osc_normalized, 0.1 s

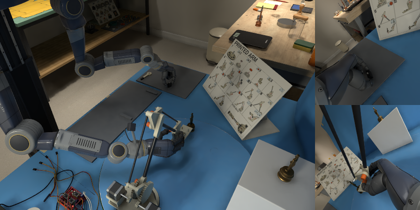R 615 73 118, 11 97 -19, 99 -11 2, 28, tips 15 26 124, 21 69 125, 4 69 125, -13 64 121, -28 66 110. L 420 481 29, 14 -6 -99, -40 -92 0, 19, tips 15 -23 124, 15 -71 125, 6 -44 74, -10 -40 66, -21 -39 60. Base. Camera 838 -548 816, -33 69 -65, 90 43 -1

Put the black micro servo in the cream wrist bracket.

[0.000, 0.000, 0.000, 0.000, 0.000, 0.000, 0.73, 0.000, 0.000, 0.000, 0.000, 0.000, 0.000, 0.000, 0.000, 0.000, 0.000, 0.000, 0.000, 0.000, 0.000, 0.000, 0.000, 0.000, 0.000, 0.000, 0.000, 0.000, 0.78, 0.000, 0.000, 0.000, 0.000, 0.000, 0.000, 0.000, 0.000, 0.000, 0.000, 0.000, 0.000, 0.000, 0.000, 0.000, 0.000, 0.000, 0.000]
